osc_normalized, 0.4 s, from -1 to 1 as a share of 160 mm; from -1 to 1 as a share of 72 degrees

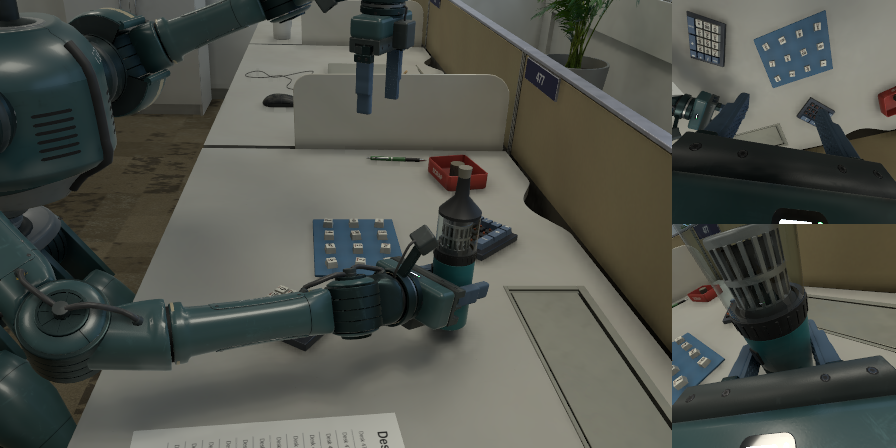R 686 -5 77, 54 81 -22, 83 -56 0, 53. L 530 149 276, 1 0 -100, 25 97 0, 85. Base. Camera 694 -758 528, -21 87 -45, 97 25 2

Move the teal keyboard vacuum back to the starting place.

[0.028, -0.021, -0.140, 0.001, 0.001, -0.015, 0.21, -0.002, 0.001, 0.000, 0.000, 0.000, 0.000, -0.54, 0.000, 0.000, 0.000]
